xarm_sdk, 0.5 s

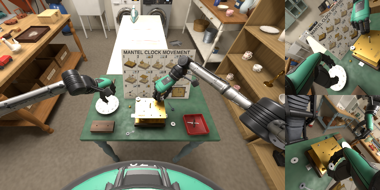R 464 -103 969, 1 1 -100, -40 92 0, 18, tips 15 29 124, 24 61 125, 7 62 125, -10 40 61, -21 40 55. L 428 163 1031, 1 0 -100, -94 33 -1, 34, tips 15 -22 125, 23 -71 126, 6 -71 125, -10 -40 66, -22 -39 59. Base. Head 0 52. Camera 77 0 1489, 62 0 -78, 0 -100 0
right.set_servo_cartesian([464.4, -102.7, 968.6, 179.8, 0.5, -156.7])
right.set_gripper_position(155)
right.move_thumb(14.9, 28.9, 124.4)
right.move_index(23.9, 61.2, 125.2)
right.move_middle(6.7, 61.7, 124.9)
right.move_ring(-9.6, 40.3, 61.2)
right.move_little(-20.7, 40.0, 55.4)
left.set_servo_cartesian([427.9, 162.7, 1031.3, -179.7, 0.3, -109.6])
left.set_gripper_position(304)
left.move_thumb(15.1, -22.0, 124.6)
left.move_index(23.3, -71.4, 125.9)
left.move_middle(6.3, -71.2, 124.9)
left.move_ring(-10.0, -39.8, 65.9)
left.move_little(-21.7, -38.6, 59.1)
base.move(0.0, 0.0, 0.0)
head.move(0.1, 51.5)

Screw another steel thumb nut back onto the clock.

right.set_servo_cartesian([464.2, -103.3, 968.3, 179.5, 0.1, -214.9])
right.set_gripper_position(16)
right.move_thumb(16.9, 44.5, 120.2)
right.move_index(23.0, 54.2, 123.2)
right.move_middle(5.6, 55.2, 122.0)
right.move_ring(-9.5, 41.2, 56.6)
right.move_little(-21.1, 41.0, 51.4)
left.set_servo_cartesian([427.4, 162.5, 1031.5, -179.7, 0.4, -109.6])
left.set_gripper_position(302)
left.move_thumb(15.0, -22.1, 124.6)
left.move_middle(6.4, -71.3, 124.9)
left.move_ring(-10.0, -39.9, 66.0)
left.move_little(-21.5, -38.7, 59.2)
base.move(0.0, -0.1, 0.0)
head.move(0.0, 51.5)
